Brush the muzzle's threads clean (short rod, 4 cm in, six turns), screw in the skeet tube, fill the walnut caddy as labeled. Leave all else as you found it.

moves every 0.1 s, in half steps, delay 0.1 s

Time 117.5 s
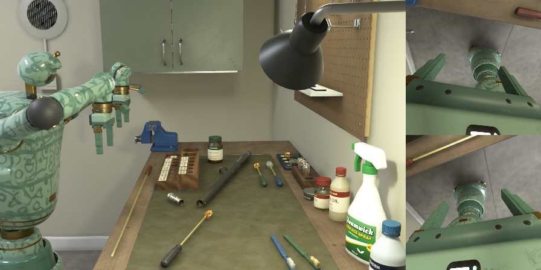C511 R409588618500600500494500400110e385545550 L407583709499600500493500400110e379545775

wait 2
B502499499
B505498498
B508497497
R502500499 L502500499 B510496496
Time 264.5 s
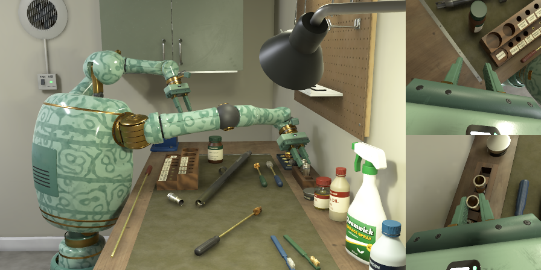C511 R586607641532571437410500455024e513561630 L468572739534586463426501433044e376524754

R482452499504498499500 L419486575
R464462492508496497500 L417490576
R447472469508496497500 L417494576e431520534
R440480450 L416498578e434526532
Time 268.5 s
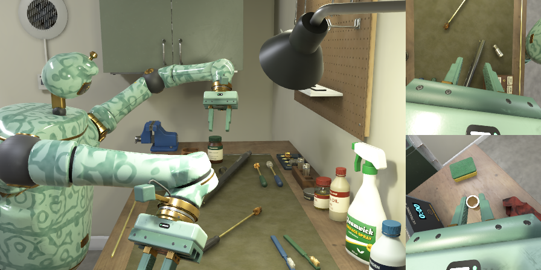C511 R464594388466571439413500549024e407548424 L506570590488586451403500524044e452533651

B495479464
B497487477
hold
hold
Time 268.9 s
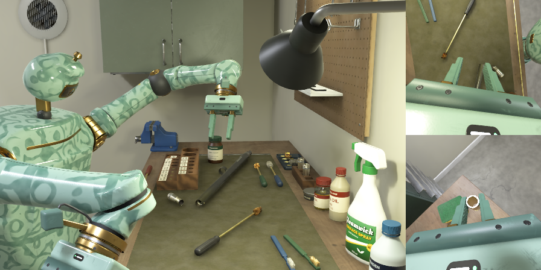C511 R444594371460571442418500557024e395548415 L505570568484586452406500533044e457533638

hold
hold
hold
R482494526505500496500 L487520520502500499503
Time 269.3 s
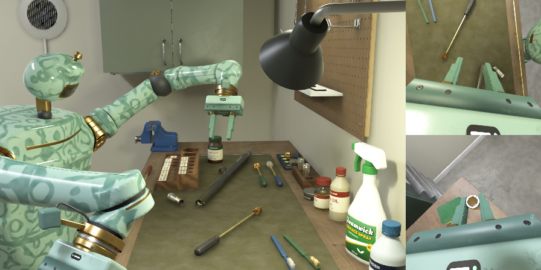C511 R445594372460571442418500557024e395548416 L506570569484586452405500533044e457533639

R467488559511498494500 L477546542504500499500e486528548
R456488588519498489500 L467568557508500497500e481540561
R451498606526498485500 L463588557512502496500e478544561
R456504615535496479500 L465598551514502495500e481548554
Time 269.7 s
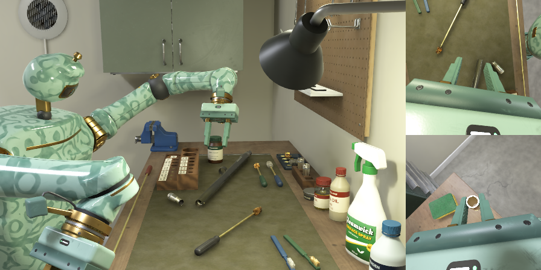C511 R437592386466579449417500555024e381546412 L501581578485589456405500533047e452540651

R465506621542496476500 L471602544514500495500e485554546
R476504625547498473500 L477592532510500497500
R483502625553498471500 L483576518507502500500
R490498617555496469500 L491542504504502499500
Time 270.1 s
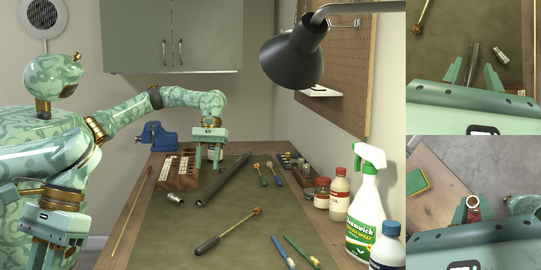C511 R430594412483595474415499552024e369555409 L495602586487592463406500533047e450550658

R496496612556496468500
R504494609555496467500
R511492609555496467500
R515488608556496468500
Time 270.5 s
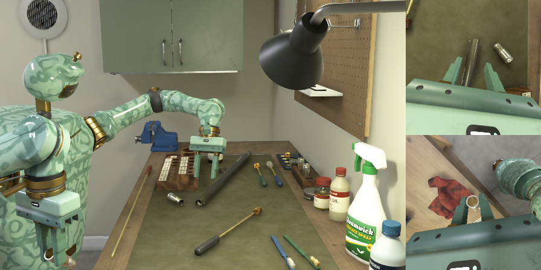C511 R430593435505599513413498548024e361565408 L494605586487593465406500534047e450550658

R519486613558496467500 L500500500
R525484618555496469500
R533480622551494472500
R539478623542494476500
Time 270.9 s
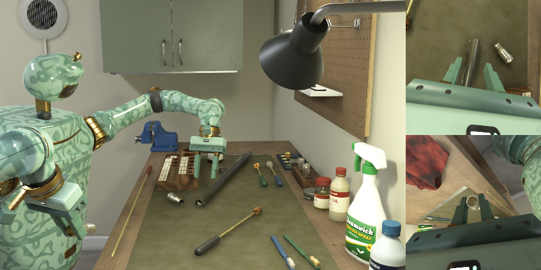C511 R434591460523583551410498544024e357568408 L494605586487593465406500534047e450550658

R543480618531496482500
R546482613518496491500e567448500
R548484611508496497500e595426507
R553484608496496501500
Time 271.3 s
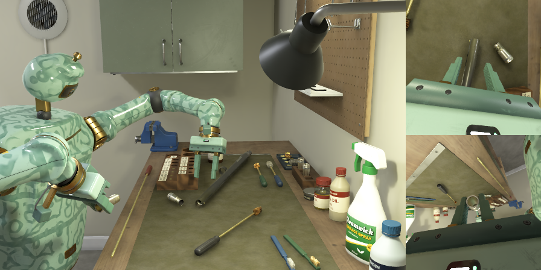C511 R443587485528570566409498541024e371558408 L494605586487593465406500534047e450550658

R555488604486496505500
R559488600483496508500
R561488599482496509500e628414579
R563490598482496506500e616424593
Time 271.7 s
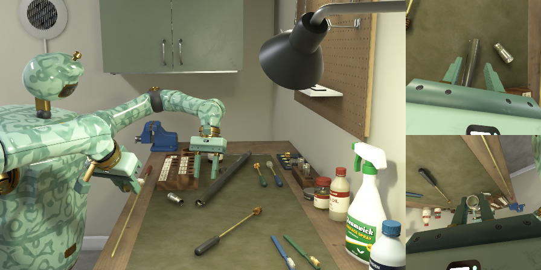C511 R456585510521579557407498537024e400539421 L494605586487593465406500534047e450550658

R564490597484498505500e605440601
R567492597488498504500e595458604
R567494597491498502500
R567496600494498499500
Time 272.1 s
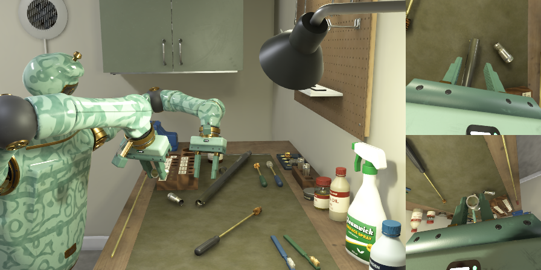C511 R468584528517585550406498535024e420530443 L494606586487593465406500534047e450550658

R564498600500498497500
R551504589505498496500
R536506573506498495500
R521502545506500495500
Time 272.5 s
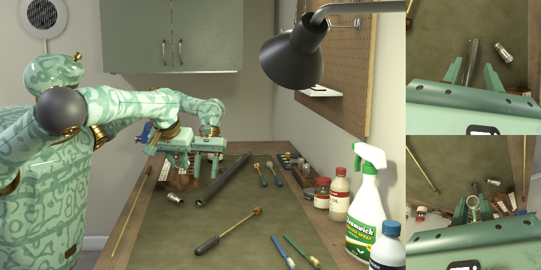C511 R481584549517585550406499533024e431531461 L494605586487593465406500534047e450550658

hold
hold
hold
hold
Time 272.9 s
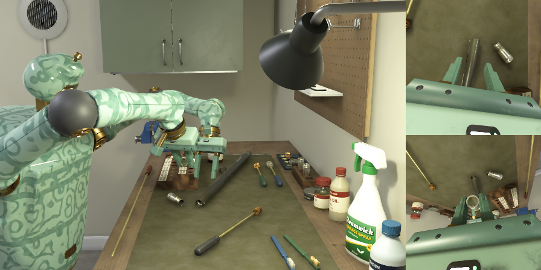C511 R481584551518584551406500534024e432532462 L494605586487593465406500534047e450550658

hold
L500498503
hold
L501500502
L500500500
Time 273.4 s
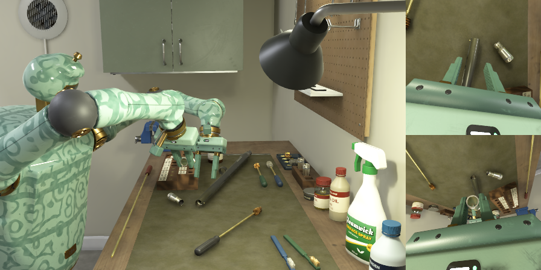C511 R482584551518584551406500534024e432532462 L494605587487593465406500534047e450550658

hold
hold
L497532490500502500500
L496564478500504500500
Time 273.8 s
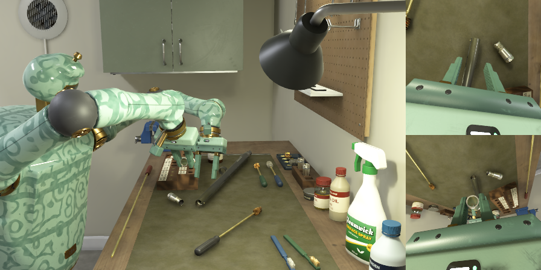C511 R481584551518584551406500534024e432532462 L494608586487593465406500534047e451551658

R500500500 L494570475500504500500
L492558479
L492542483499502498500
L494528489
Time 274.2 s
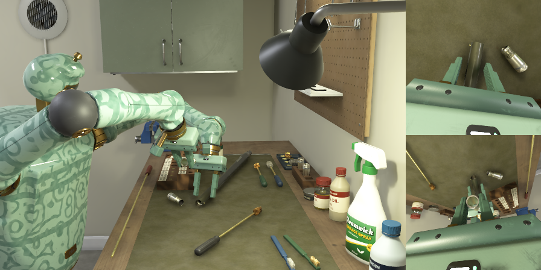C511 R482585551518584551406500534024e432532462 L493621581486593465407500537047e455555655

L495518494
L496510495
hold
L498506497500500500460
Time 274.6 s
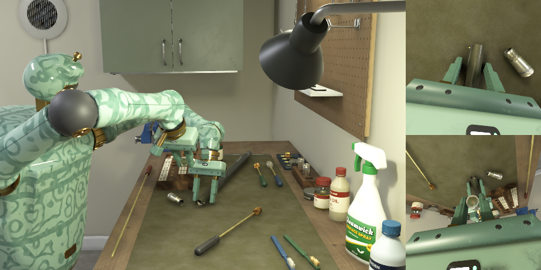C511 R481585552518584551406500534024e432532462 L493623580486593465407500537047e455556655

L498506497500500500460
L500506497500500500460
L502504496499500498500
hold
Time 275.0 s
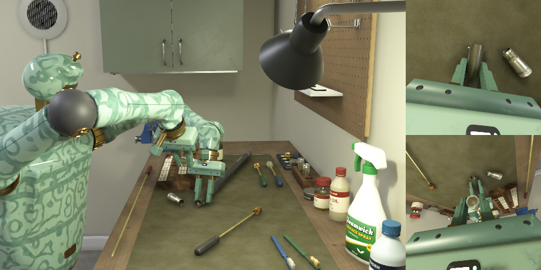C511 R481584552518584551406500534024e432532462 L492623581486593465407499536028e455556655

hold
L502504496
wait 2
L500492497497502500500
L499474498494502499500
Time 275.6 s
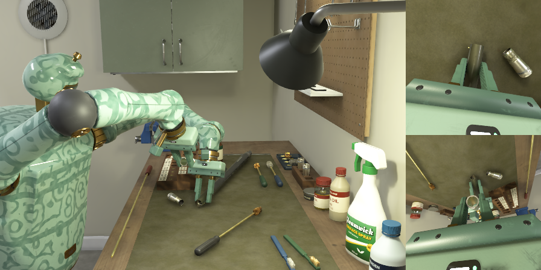C511 R481585551518584551406500534024e432532462 L492623580486593465407499536028e455556655

L498446501490502503500
L497424502486504505500e481482514
L499414506485504504500e481476511
R501500502 L500412507485502504500e481484514
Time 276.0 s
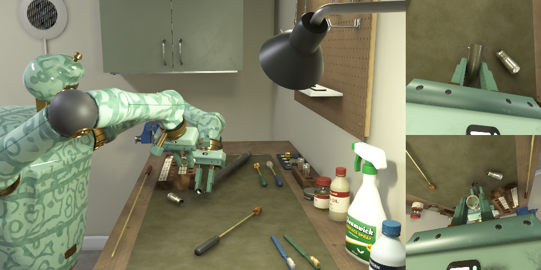C511 R482584551518584551406500534024e432532462 L492610581484589457407500536028e452553658

R506504515 L503408510485502504500e484490512
R511508532 L503412510486502505500e489488506
R516508538498500501500 L503434510490502503500e494490502
R513506535 L500456507493502500500e496490501
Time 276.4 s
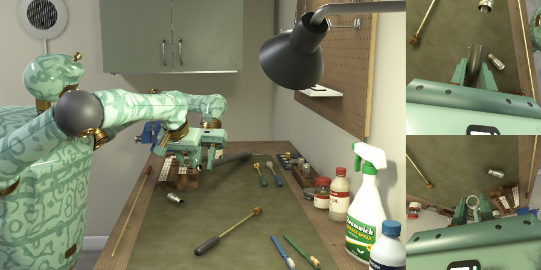C511 R484586557517584551406499534024e435533468 L493594583481584449406500535028e449552660

R507504522 L500474503
L498486501
hold
hold
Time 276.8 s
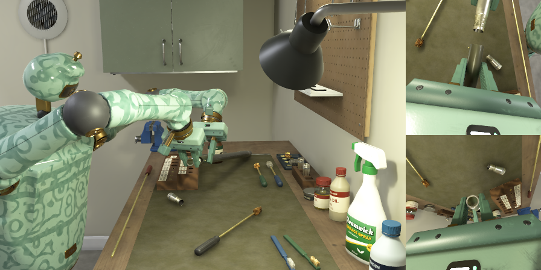C511 R485587560518584551406499534024e436534471 L493592584481583447406501535028e448551660

L497494500500504500500
hold
R498498504500498500500
R501500512
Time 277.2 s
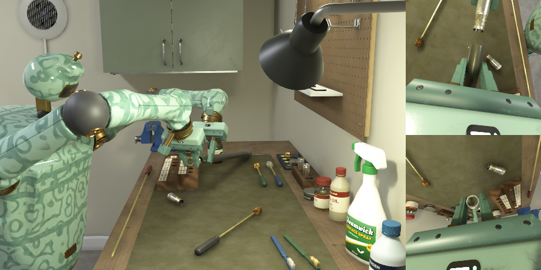C511 R485587560517584551406499533024e436534471 L493592584480583448406500535028e448551660

R501502519
R501504522
R500504520502498499500
R502502516
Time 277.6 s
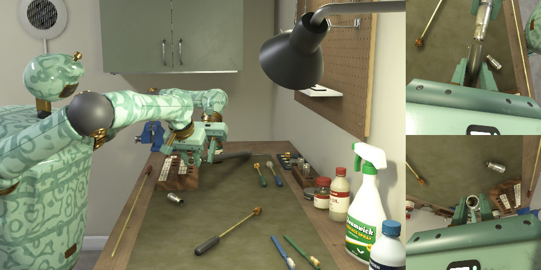C511 R486588565517584551405499532024e437535475 L493592584481583448406500535028e448551660

R504502515
R505502516
R504500512
hold
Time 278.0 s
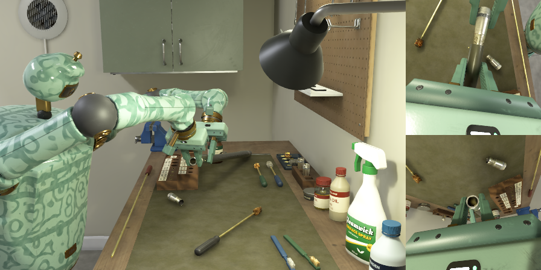C511 R487588568517584551405499532024e438536478 L493592584481583448406500535028e448551660

hold
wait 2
R499498506
R501498512
R502498509
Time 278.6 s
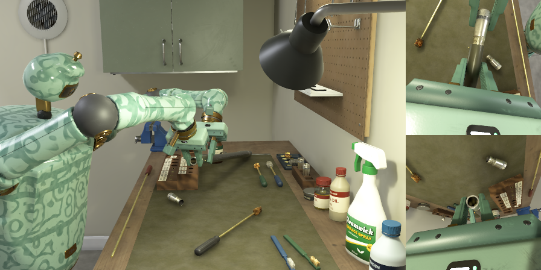C511 R487588569517584552405499532024e439536480 L493592584481583448406500535028e448551660

R501500502
R502502499
R500502500
R498502501
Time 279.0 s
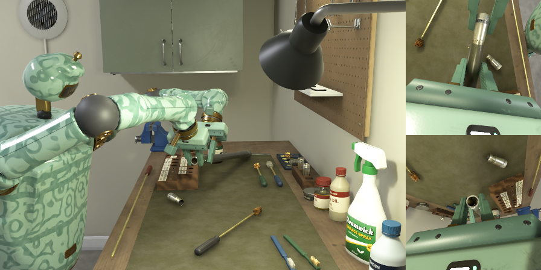C511 R488589570517584552405499532024e439537480 L493592584481583448406500535028e448551660

R496502501
R494502502
R495498504
hold
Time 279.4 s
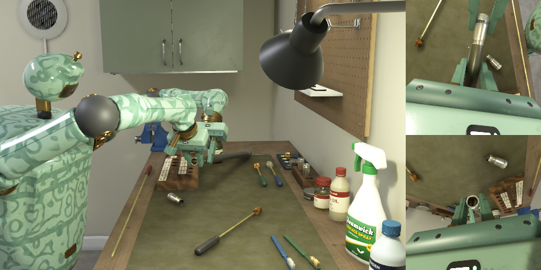C511 R488589570517584551405500532024e439537480 L493592584480583448407500536028e448551660

R496496505500500500500
R498496504
R499496506
R500498507
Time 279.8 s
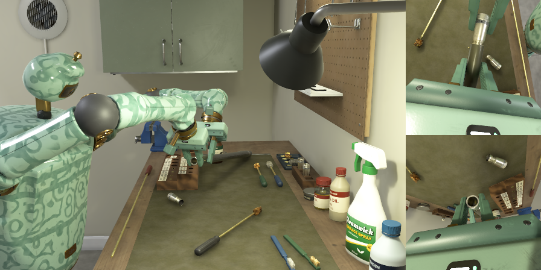C511 R488589570517585551405500533024e439536481 L493592584480583448407500535028e448551660

R502502509
R500502510
hold
hold
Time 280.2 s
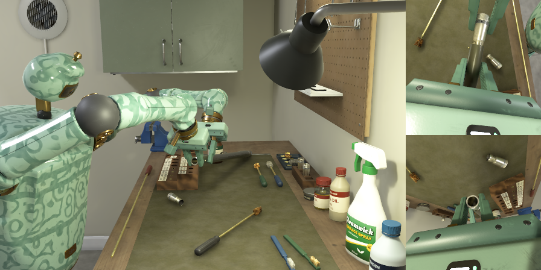C511 R488589570517585551405499533024e439536481 L494592584481583448407501535028e448551660

R498496504
R497494500
R499494498
R500498497
R500500497
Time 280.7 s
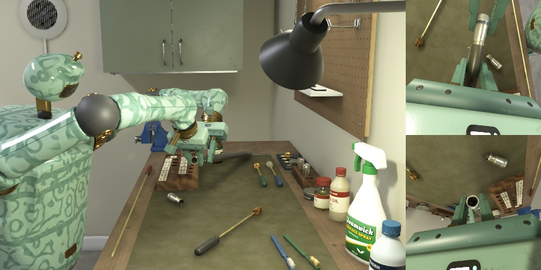C511 R488589570517584551405499532024e439537481 L493592584481583448407501536028e448551660

R500502497
hold
R498502497
R494502499
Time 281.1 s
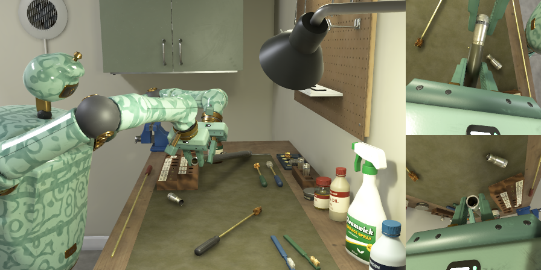C511 R488589570517584552405499532024e439537480 L494592584481583448406501535028e448551660

hold
R493498500
R494498502
R496496501
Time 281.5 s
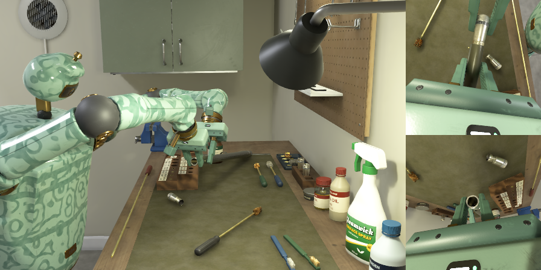C511 R488589570517584551405500533024e439536480 L493592584480583448407500536028e448551660

R497494502
R498494501
R500494500
R501498502
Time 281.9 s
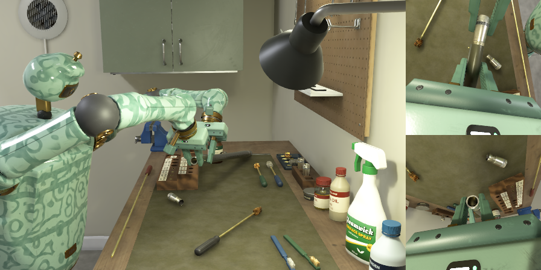C511 R488589571517584551405499532024e439536481 L493591584480583448407500536028e448551660

R501502504
R500502503
hold
hold
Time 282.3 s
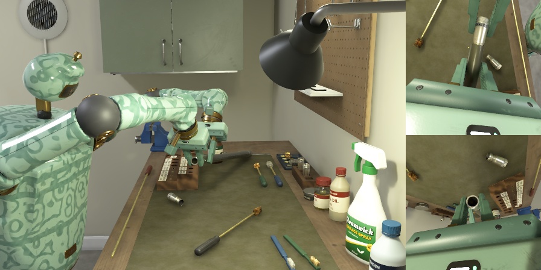C511 R488589571517584551405499532024e439537482 L493592584481583448407500536028e448551660

R498500501500500500514
hold
hold
hold
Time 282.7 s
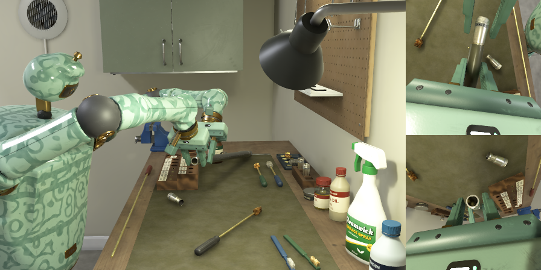C511 R488589571517584551405499532038e439537482 L493592584480583448407500536028e448551660

R499498498509500496500
R499496498524500489500
R500494497539500486500
R500492497551500482500
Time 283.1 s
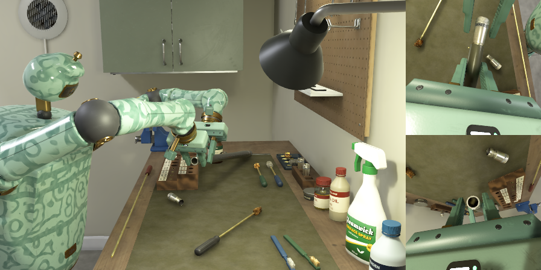C511 R488589571521573564405500532038e440541473 L493592584481583448407501536028e448551660

R498492497559500479500e500560416
R496492498561500478500e498568427
R495492496556500478500e499570446
R498494497547500483500e499572458
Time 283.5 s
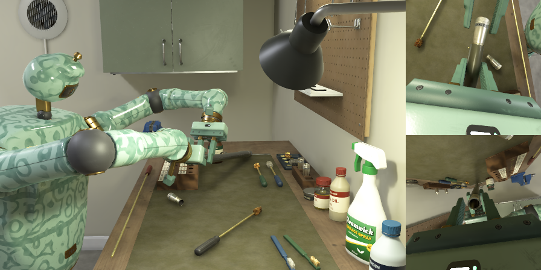C511 R488587571530536588405500532038e440555457 L493592584480583448407500536028e448551660

R498494497533500488500
hold
hold
hold
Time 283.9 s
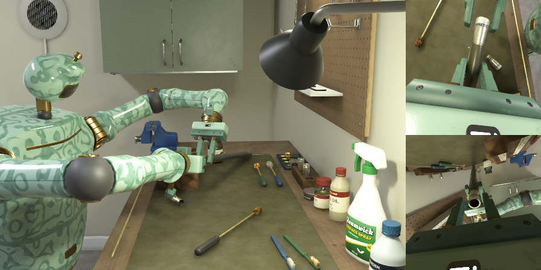C511 R488586570531521593405499532038e440563454 L493592584480583448407500536028e448551660

hold
R498498501
R497496502497500492500
R496496501486492458500
R496496501472482421500e500510497
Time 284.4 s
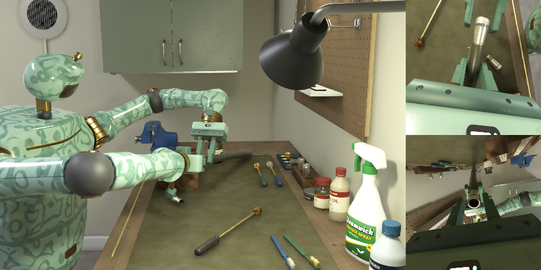C511 R488586571532521593405513529038e440560455 L493592584480583448407500536028e448551660

R499498498464478405500e499492506 L497496500499504498500
R499498498463478403500
R496498501463478403500
R497498500463478400500
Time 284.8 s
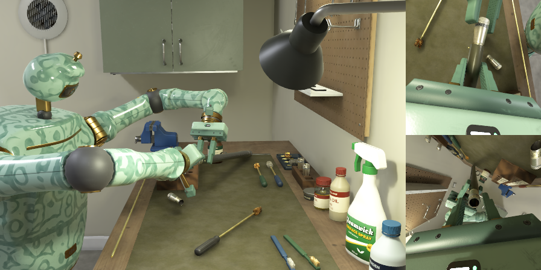C511 R487586571531521593438579503038e440560455 L493592584481583448407501536028e448551660

R500500497465478402500 L500494500
R497498500463478403500
R497498502463478403500
R498498501463478403500
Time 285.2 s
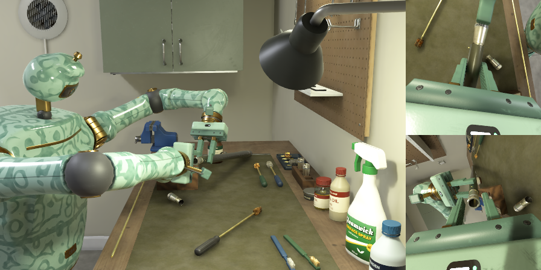C511 R488586571532521593509597475038e440560455 L493592584481583448407501536028e448551660

R499498498462478401500
R499498498463478403500
R497498500463478403500
R497500500466480411500
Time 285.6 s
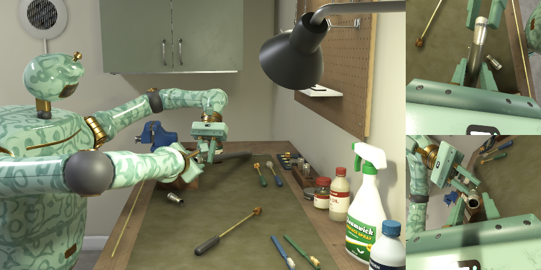C511 R488586571531521593575555462038e440560455 L493592584481583448407501536028e448551660

R497498500480486443500
R498498501
R498498501499500498500
R498500501498502501463
